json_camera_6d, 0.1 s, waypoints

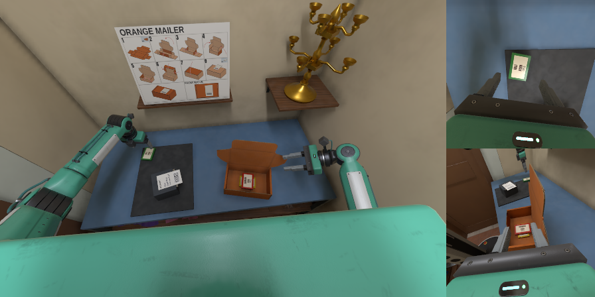R 266 61 698, -88 17 45, 12 -82 56, 45. L -433 -13 888, 1 44 90, 100 6 -4, 86. Base. Head -5 56. Camera 1702, 0 -56 -83
{"right": {"position": [0.266, 0.061, 0.698], "rotation": [-0.462, -0.546, -0.699, 0.121, -0.820, 0.560], "gripper": 0.045}, "left": {"position": [-0.433, -0.013, 0.888], "rotation": [0.069, -0.896, 0.438, 0.998, 0.059, -0.036], "gripper": 0.086}, "base": [0.000, 0.000, 0.000], "head": [-0.083, 0.971]}

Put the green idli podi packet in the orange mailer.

{"right": {"position": [0.267, 0.061, 0.698], "rotation": [-0.460, -0.549, -0.698, 0.123, -0.818, 0.562], "gripper": 0.045}, "left": {"position": [-0.437, -0.014, 0.889], "rotation": [0.069, -0.897, 0.437, 0.998, 0.062, -0.032], "gripper": 0.086}, "base": [0.000, 0.000, 0.000], "head": [-0.084, 0.971]}
